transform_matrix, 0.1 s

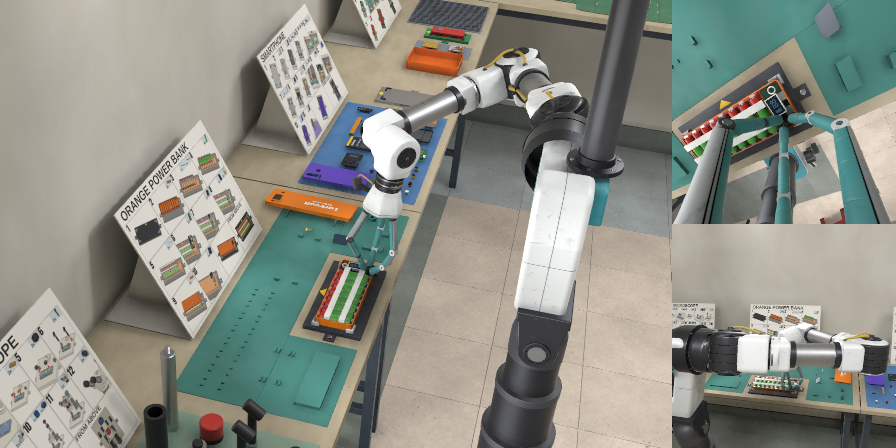R 377 -276 35, 11 6 -99, -86 -50 -13, 10, tips 0 -9 198, 12 7 199, -11 6 198. Base. Camera 65 1356 1227, 20 -81 -55, -96 -27 6
matrix: 0.503 -0.858 0.109 0.377 -0.864 -0.499 0.065 -0.276 -0.001 -0.127 -0.992 0.035; gripper: 0.010; thumb: 0.000 -0.009 0.198; index: 0.012 0.007 0.199; middle: -0.011 0.006 0.198
base: 0.000 0.000 0.000

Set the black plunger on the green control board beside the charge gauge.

matrix: 0.503 -0.858 0.109 0.378 -0.864 -0.499 0.065 -0.276 -0.001 -0.127 -0.992 0.035; gripper: 0.019; thumb: 0.000 -0.015 0.199; middle: -0.015 0.009 0.200
